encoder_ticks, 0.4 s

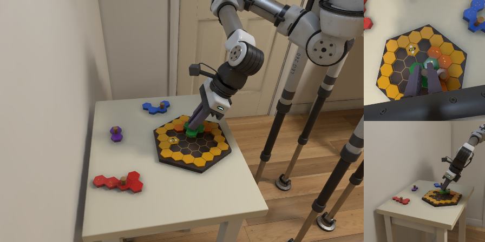R joints 70 106 -92 138 -111 81 99, 660 -51 911, 44 -22 -87, -44 -90 1, 12. Torso joints 602. Camera 999 422 1390, -42 -65 -63, -86 51 4
2841,3252,1005,3621,791,2968,3172,12,602

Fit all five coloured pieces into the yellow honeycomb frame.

2840,3247,993,3623,777,2965,3178,0,602
